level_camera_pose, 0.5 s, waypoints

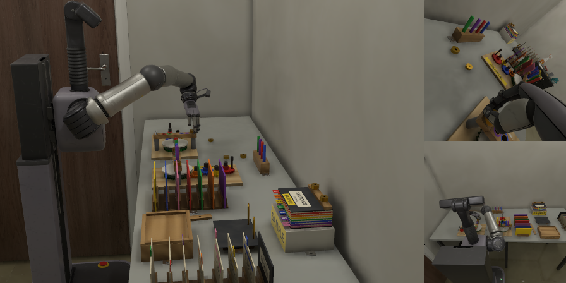R -73 566 1937, 0 100 0, 18 0 -98, 0, tips 20 38 100, 19 45 103, 6 54 105, -8 36 47. Base. Camera 655, 0 30 95, 100 1 0
R482642734500600500518500402000t500500500i500500500m500500500r500500500 B500500500

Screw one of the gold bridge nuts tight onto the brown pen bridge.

R480641734500600500518500402026t492479504i501516502m499508500r500499506
